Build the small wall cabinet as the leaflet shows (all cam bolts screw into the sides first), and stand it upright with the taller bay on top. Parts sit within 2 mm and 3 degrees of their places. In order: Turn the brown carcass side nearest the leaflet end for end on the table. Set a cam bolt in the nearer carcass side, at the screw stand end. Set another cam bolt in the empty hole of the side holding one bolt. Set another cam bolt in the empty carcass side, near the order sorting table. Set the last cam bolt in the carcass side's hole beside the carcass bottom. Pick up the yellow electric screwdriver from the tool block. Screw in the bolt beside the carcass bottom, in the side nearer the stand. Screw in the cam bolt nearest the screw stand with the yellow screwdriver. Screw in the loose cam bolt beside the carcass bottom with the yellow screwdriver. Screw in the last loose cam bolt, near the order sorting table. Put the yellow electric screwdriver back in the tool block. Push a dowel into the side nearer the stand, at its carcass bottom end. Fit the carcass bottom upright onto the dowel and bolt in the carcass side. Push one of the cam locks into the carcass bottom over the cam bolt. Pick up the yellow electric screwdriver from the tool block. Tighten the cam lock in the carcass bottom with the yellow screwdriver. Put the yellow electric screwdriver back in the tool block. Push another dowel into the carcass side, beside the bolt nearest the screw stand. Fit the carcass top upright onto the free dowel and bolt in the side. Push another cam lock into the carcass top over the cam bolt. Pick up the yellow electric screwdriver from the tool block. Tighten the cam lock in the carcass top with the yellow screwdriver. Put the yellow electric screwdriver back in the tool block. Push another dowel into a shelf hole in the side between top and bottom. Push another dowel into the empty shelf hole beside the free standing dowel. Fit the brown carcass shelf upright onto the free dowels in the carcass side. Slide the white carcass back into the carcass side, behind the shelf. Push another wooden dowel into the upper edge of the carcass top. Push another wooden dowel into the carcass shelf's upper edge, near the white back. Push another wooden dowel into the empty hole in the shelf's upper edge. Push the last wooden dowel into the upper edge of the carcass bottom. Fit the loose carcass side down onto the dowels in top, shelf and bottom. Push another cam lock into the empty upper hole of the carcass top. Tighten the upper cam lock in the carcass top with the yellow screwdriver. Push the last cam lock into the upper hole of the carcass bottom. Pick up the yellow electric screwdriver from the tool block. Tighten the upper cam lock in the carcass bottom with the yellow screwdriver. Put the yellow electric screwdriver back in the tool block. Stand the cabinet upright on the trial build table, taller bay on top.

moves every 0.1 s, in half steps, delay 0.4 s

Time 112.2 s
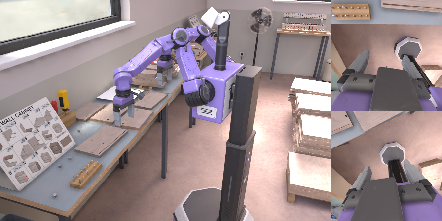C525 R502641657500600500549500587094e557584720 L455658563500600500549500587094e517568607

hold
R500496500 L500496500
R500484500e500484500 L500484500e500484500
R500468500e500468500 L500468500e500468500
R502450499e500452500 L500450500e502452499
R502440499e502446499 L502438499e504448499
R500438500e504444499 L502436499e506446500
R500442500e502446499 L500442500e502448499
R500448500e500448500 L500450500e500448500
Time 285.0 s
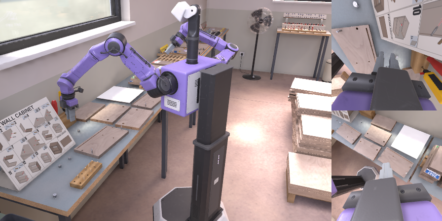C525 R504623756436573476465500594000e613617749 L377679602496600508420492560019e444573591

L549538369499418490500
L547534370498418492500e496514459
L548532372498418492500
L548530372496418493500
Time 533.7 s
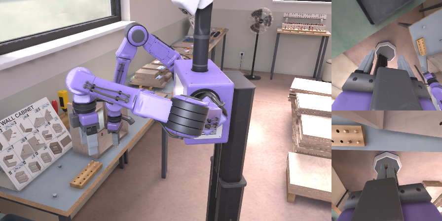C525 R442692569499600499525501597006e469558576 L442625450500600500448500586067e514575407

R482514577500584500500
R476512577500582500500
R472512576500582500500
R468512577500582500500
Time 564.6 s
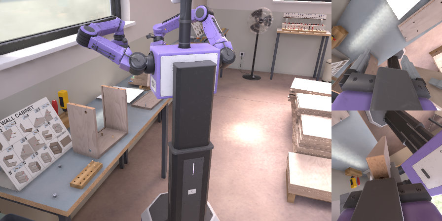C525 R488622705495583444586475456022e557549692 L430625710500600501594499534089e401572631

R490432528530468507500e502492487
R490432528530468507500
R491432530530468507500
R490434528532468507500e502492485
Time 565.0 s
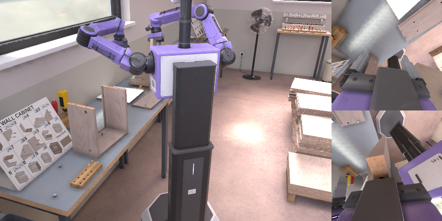C525 R487612710501591458593485468022e556547688 L431625710500600501594499534089e401572631

R489432526532468509500e506494494
R489434526530468507500e507494496
R493442523523474507500
R493454519518480505500
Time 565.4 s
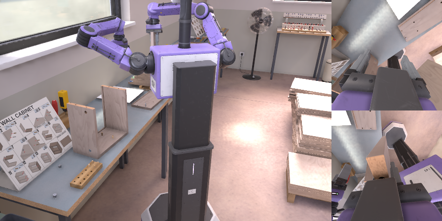C525 R485601715503597476599493485022e555545685 L431625710500600501594499534089e401572630

R497472509511488503500
hold
R499494498
hold
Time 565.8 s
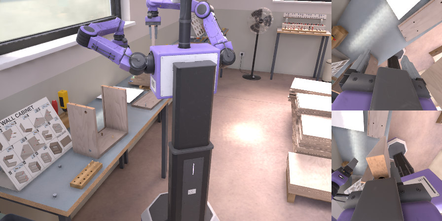C525 R483590720501600495600499503022e556544683 L431624710500600501594499534089e401572630

hold
hold
hold
hold
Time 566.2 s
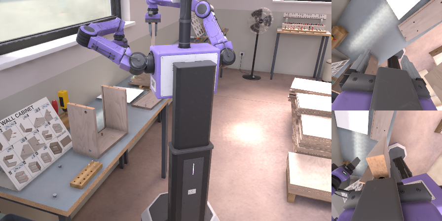C525 R482587721500600500600500509022e556544682 L430625710501600501594499534089e401572630

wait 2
B496500500
B484500500
R503496495 B471500499
B466500498
B474500498
B488500500
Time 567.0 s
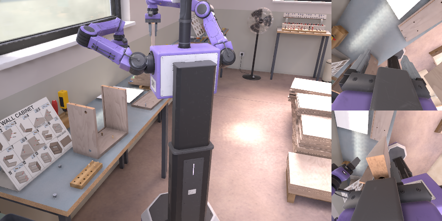C525 R482587721500600500600500509022e556544682 L431625709501600500594499534089e401572630

B498500506
B502500516
B501500528
B501500539
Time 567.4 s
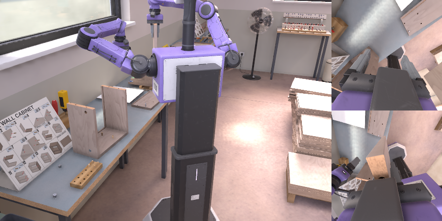C525 R486586706500600501600500509022e559543671 L435623695500600502594499534089e405572619

L500492481 B500500548
R501490483503498501500 B499500556
B499500562
R498500507 L499504504 B500500568
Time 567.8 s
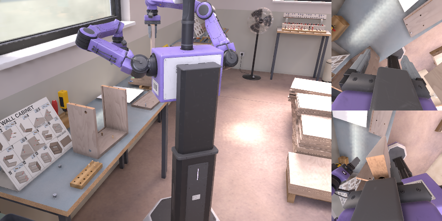C525 R480588709500600499599500513022e557544672 L429625695501600500592500538089e404572614

B501500573
R499498498 B501500579
B500500582
L502496493 B500500585
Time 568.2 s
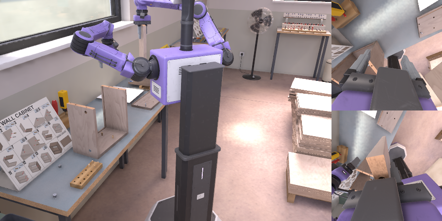C525 R463587695500600500594500533022e544543675 L415624671500600501583499555089e406572587

B500500586
B500500586
B500500584
B500500581
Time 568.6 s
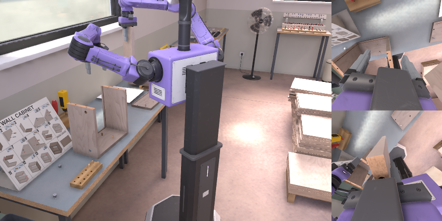C525 R446587679500600500586500551022e531543676 L404625646500600501571499571089e411572566

B500500577
B500500572
B500500566
B500500560
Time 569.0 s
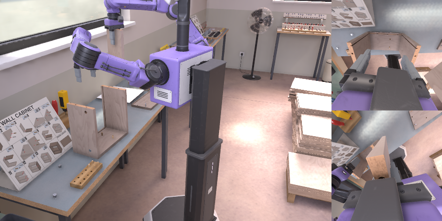C525 R431587655500600500571500570022e515543673 L399625614500600501551499586089e425572537

L501500504 B500500552
R503496503 B501500543
B501500533
R501496504 B500500524
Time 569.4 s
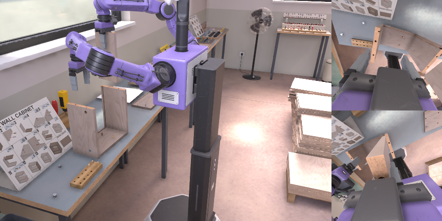C525 R423587631500600500554500584022e499543666 L401625583500600501531499595089e446572512

L501498504 B500500514
R502496506 L502498506
hold
R501498504500502500500
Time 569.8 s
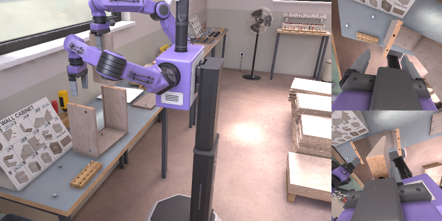C525 R421587620500600500545500589022e494543663 L403625571500600501522499598089e454572505

hold
hold
hold
R501530497
